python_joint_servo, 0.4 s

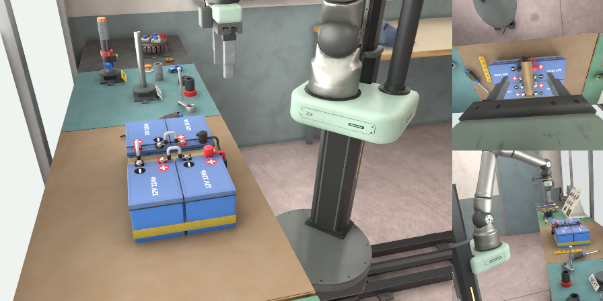R joints -10 14 -21 101 5 67 28, 502 -66 1065, 0 0 -100, 66 75 0, 80. Torso joints 485. Camera 1133 392 1312, -70 -51 -50, -58 81 -1
arm.servo_j([-0.173, 0.239, -0.371, 1.758, 0.095, 1.164, 0.491])
arm.gripper.move(0.080)
torso.move(0.485)

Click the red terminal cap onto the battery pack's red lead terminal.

finish()
